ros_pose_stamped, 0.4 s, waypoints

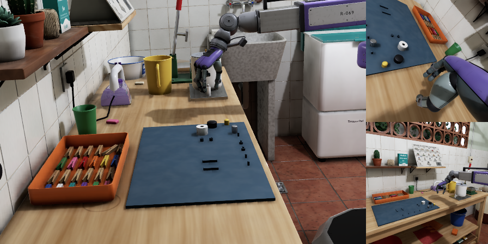R 661 -294 111, -1 0 -100, 99 10 -1, 43, tips 15 18 122, 23 77 123, 6 76 123, -9 31 78, -18 32 70. Base. Camera 1528 1010 513, -47 -82 -32, -86 51 -6
pose: {position: {x: 0.6607, y: -0.2944, z: 0.1105}, orientation: {x: -0.669, y: -0.743, z: 0.001, w: 0.004}}
gripper: {position: 0.0432}
thumb: {thumb_x: 0.0148, thumb_y: 0.0183, thumb_z: 0.1221}
index: {index_x: 0.0234, index_y: 0.0769, index_z: 0.1228}
middle: {middle_x: 0.0059, middle_y: 0.0762, middle_z: 0.1227}
ring: {ring_x: -0.0085, ring_y: 0.0315, ring_z: 0.0780}
little: {little_x: -0.0184, little_y: 0.0319, little_z: 0.0703}
base: {forward: 0.0000, left: 0.0000, turn_left: 0.000}

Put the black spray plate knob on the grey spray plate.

pose: {position: {x: 0.7123, y: -0.2098, z: 0.0738}, orientation: {x: -0.568, y: -0.823, z: -0.002, w: 0.001}}
gripper: {position: 0.0431}
thumb: {thumb_x: 0.0155, thumb_y: 0.0184, thumb_z: 0.1213}
index: {index_x: 0.0234, index_y: 0.0769, index_z: 0.1227}
middle: {middle_x: 0.0058, middle_y: 0.0762, middle_z: 0.1227}
ring: {ring_x: -0.0084, ring_y: 0.0306, ring_z: 0.0769}
little: {little_x: -0.0176, little_y: 0.0325, little_z: 0.0702}
base: {forward: -0.0002, left: -0.0001, turn_left: 0.000}
